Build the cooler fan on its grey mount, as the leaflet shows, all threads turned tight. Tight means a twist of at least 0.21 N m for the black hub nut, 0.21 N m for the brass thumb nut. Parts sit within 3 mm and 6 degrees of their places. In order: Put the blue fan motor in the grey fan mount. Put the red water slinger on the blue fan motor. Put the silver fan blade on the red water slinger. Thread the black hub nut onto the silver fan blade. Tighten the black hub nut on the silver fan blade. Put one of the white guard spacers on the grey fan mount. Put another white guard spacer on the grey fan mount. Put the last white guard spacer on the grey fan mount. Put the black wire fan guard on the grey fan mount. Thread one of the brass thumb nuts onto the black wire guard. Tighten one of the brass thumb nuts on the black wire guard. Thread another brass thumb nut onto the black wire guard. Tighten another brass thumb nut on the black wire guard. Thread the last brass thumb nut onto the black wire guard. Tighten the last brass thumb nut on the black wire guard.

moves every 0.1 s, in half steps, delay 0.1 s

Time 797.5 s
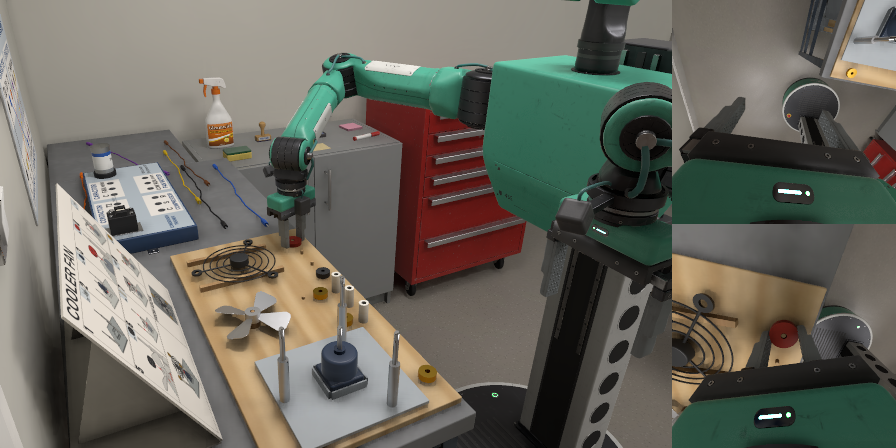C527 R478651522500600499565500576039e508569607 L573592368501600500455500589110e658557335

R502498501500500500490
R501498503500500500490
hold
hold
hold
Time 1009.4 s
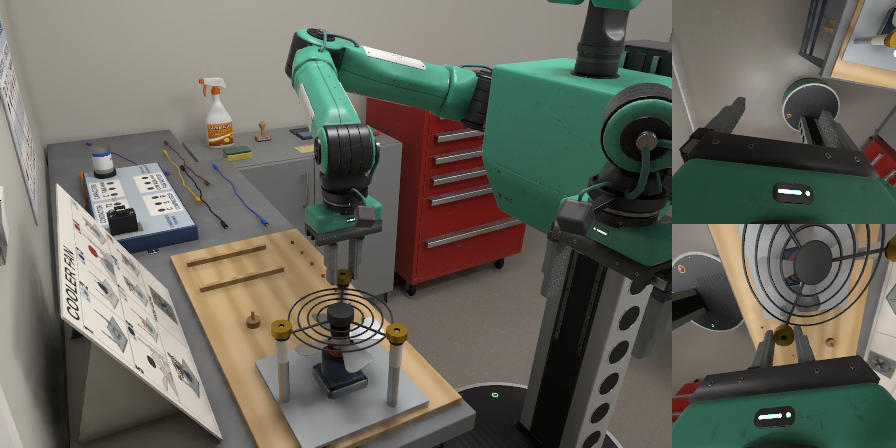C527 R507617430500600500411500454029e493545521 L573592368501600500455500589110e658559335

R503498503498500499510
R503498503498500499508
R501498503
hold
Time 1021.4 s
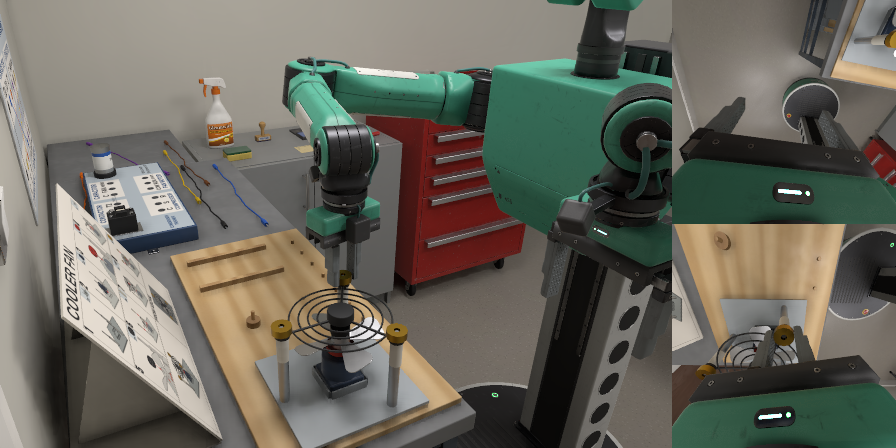C527 R507618430500600500593500538029e490559522 L573592368501600500455500589110e658559335

R501498503500602500500e502486501
R503498503498602499500
R503498503498600499500
R503498503500600500500
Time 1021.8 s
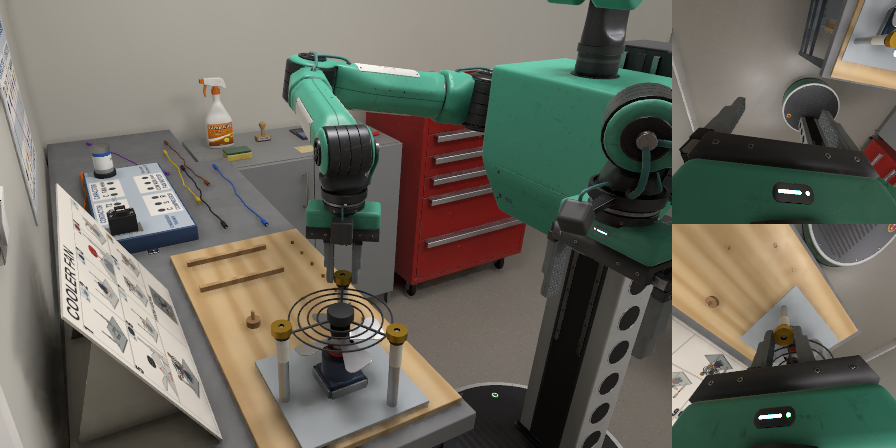C527 R507618430500600499594500466029e490556523 L573592368501600500455500589110e658559335

R503498503500602500500
R503498503500592500500
R503498503500570500500
R503498503498554499500e502494494
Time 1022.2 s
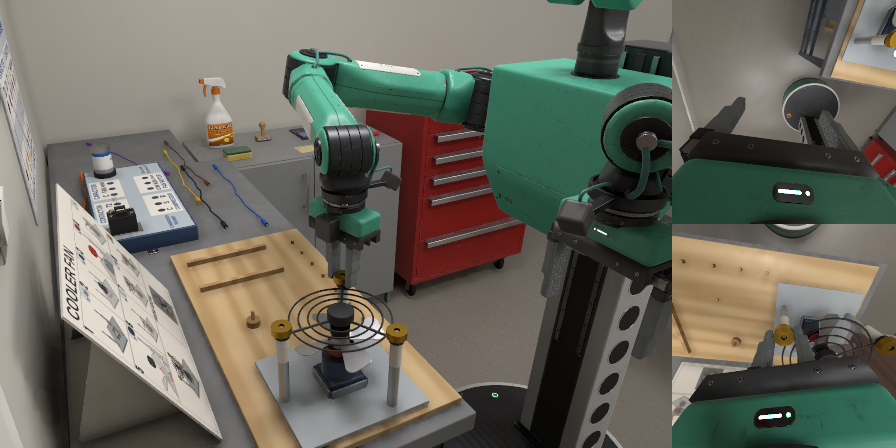C527 R507618430500600499562500421029e490554522 L573592368501600500455500589110e658559335

R503498503498548499500
R503498503499548497500
R503498503499548497500
R503498503498548499500
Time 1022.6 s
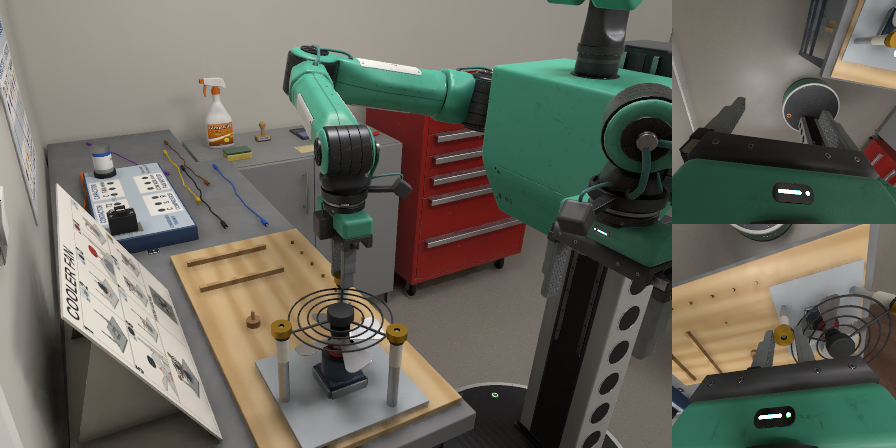C527 R507618430500600499530500405029e491553522 L573592368501600500455500589110e658559335

R504498502498546499500
R504498502498546499500
R504498502500548500500
R501498503500542500500e503488497
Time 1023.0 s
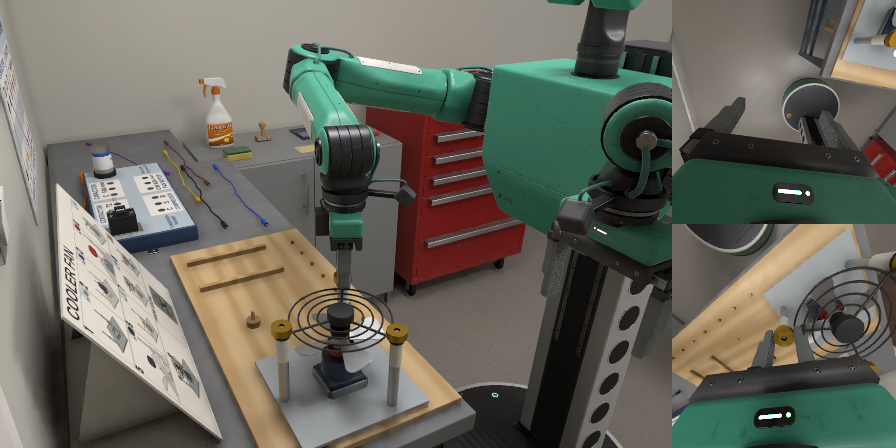C527 R507618430499600499492499400027e491552522 L573592368501600500455500589110e658559335

R499498502500530500500
R499498502498520499500
R501498503500500500500
hold
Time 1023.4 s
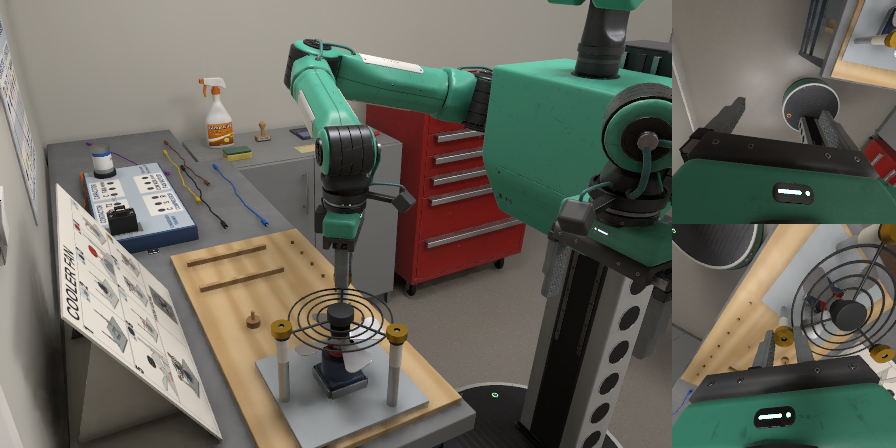C527 R507618430500600499483499401027e491550522 L573592368501600500455500589110e658559335

hold
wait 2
R500498504500500500500
R500498504500512500500
R501498503500526500500
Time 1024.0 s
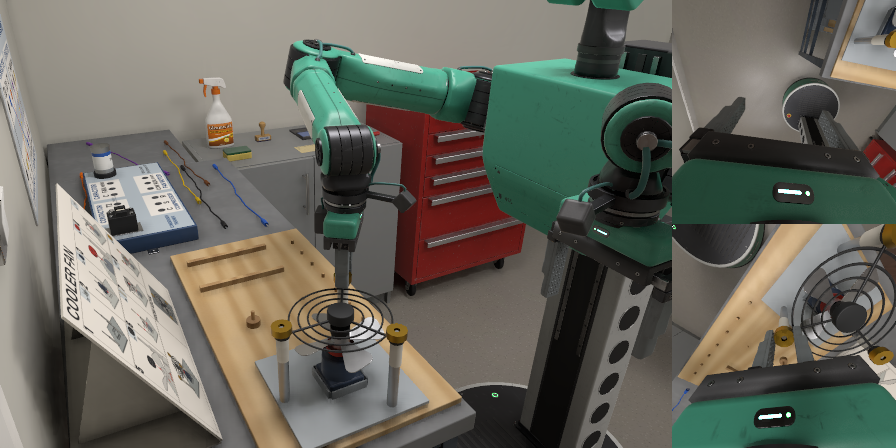C527 R507618430500600500479499402027e491550522 L573592368501600500455500589110e658559335

R501498503500534500500
R501498503500534500500
R500498504500522500500
hold
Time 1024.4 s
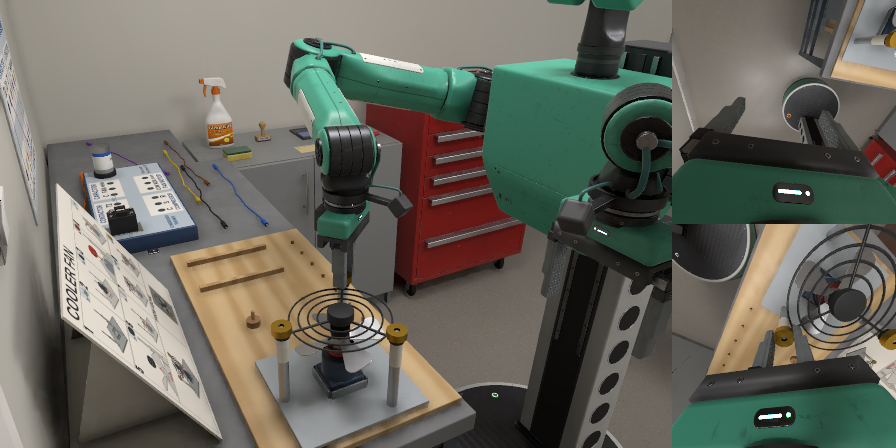C527 R507618430500600500463500407027e491549522 L573592368501600500455500589110e658559335

hold
hold
R500498504500502500517
hold
R501498503
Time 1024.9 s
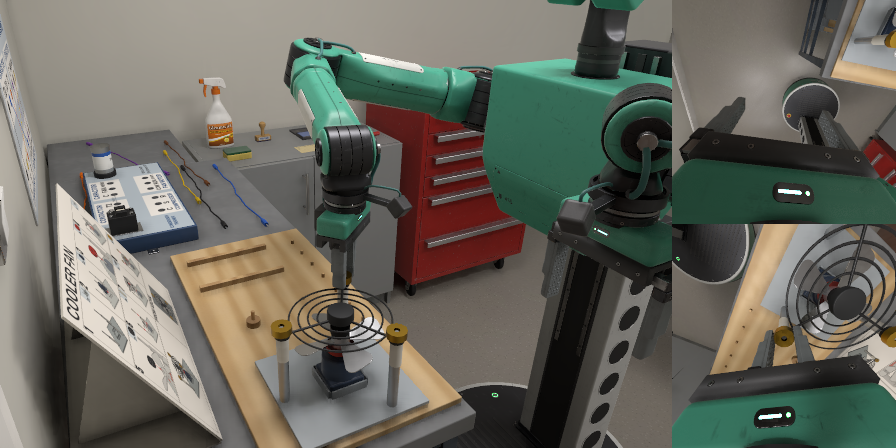C527 R507618430500600500462500407044e491549522 L573592368501600500455500589110e658559335

hold
R502488501
R501472503
R505450515
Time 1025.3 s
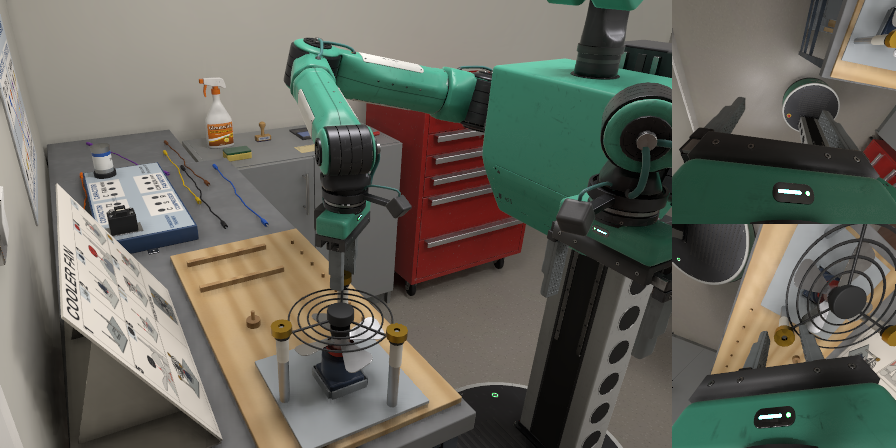C527 R507617430500600500462500408044e492548522 L573592368501600500455500589110e658559335

R512432535500498500500
R521432560
R528448585
R532464602
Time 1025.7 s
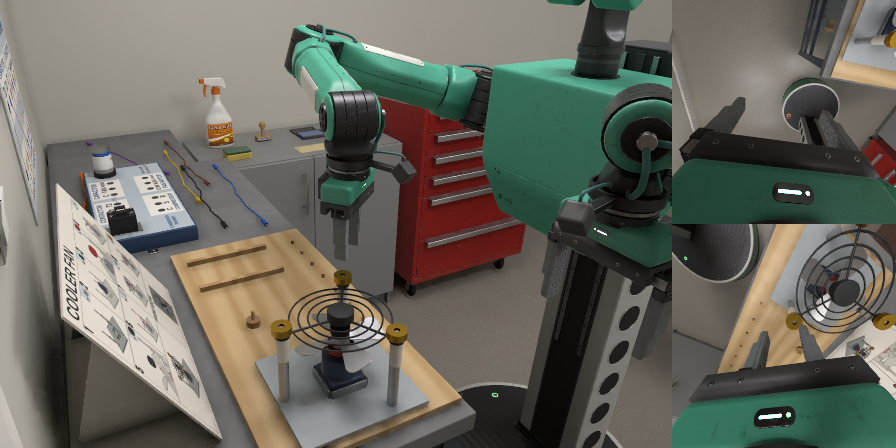C527 R510604438499600500463499407044e492541533 L573592368501600500455500589110e658559335

R534472607500500500500
R533476604
R534476598e509484588
R527480582
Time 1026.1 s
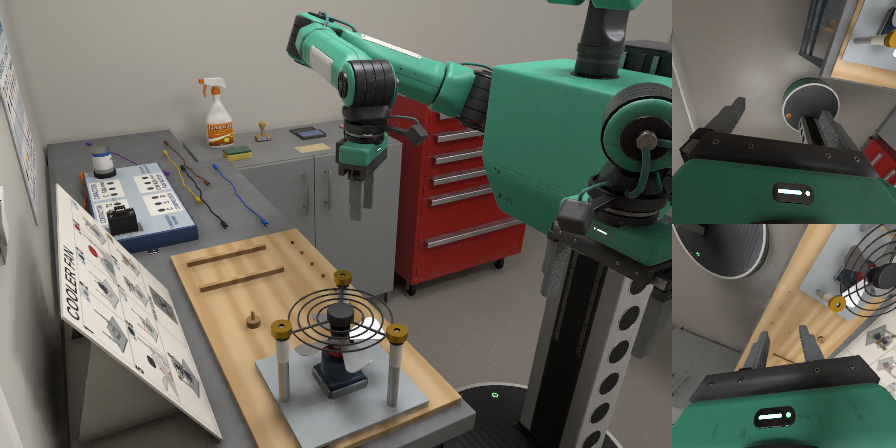C527 R517598462499600499463499407044e492538553 L573592368501600500455500589110e658559335

R521486560
R513492538
hold
R502498505500500500500
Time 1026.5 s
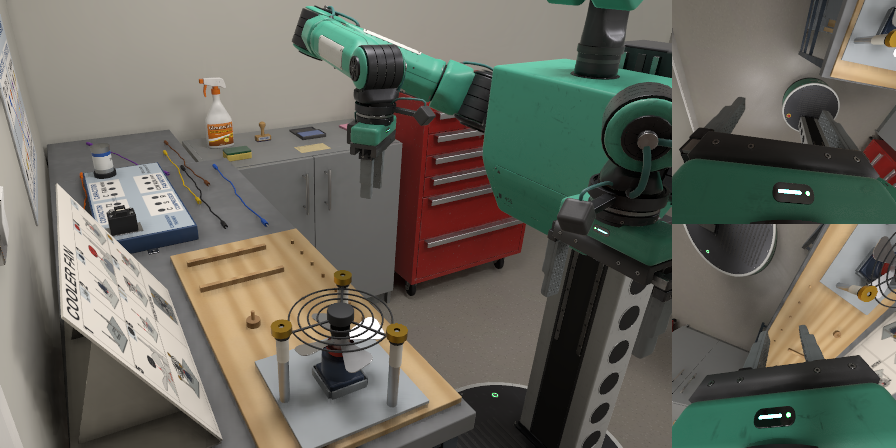C527 R520596471499600499463499407044e494537561 L573592368501600500455500589110e658559335

hold
hold
hold
hold
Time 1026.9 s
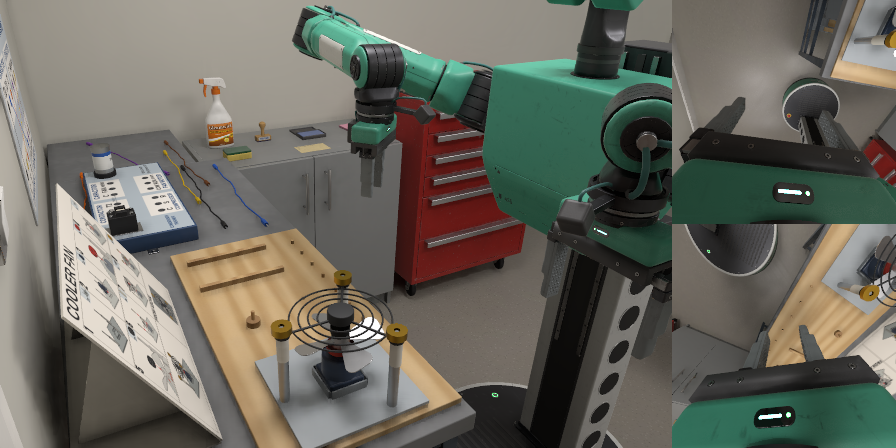C527 R520596471499600499463499407044e494537561 L573592368501600500455500589110e658559335

hold
hold
hold
hold
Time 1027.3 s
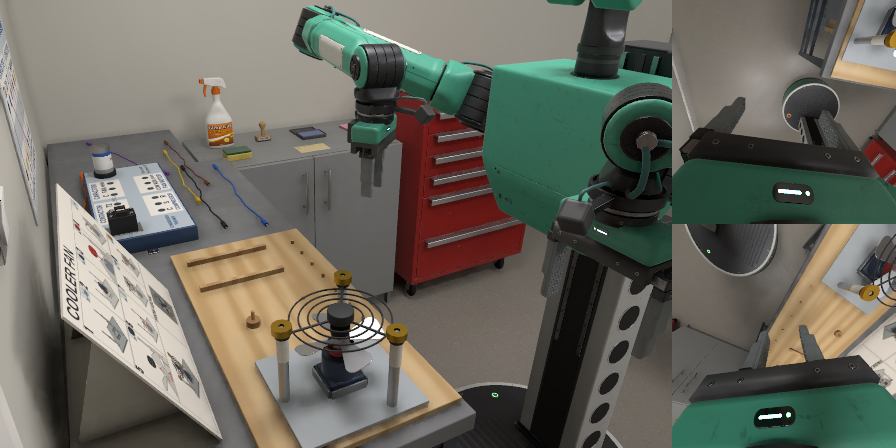C527 R520596471499600500463499407044e494537561 L573592368501600500455500589110e658559335

done
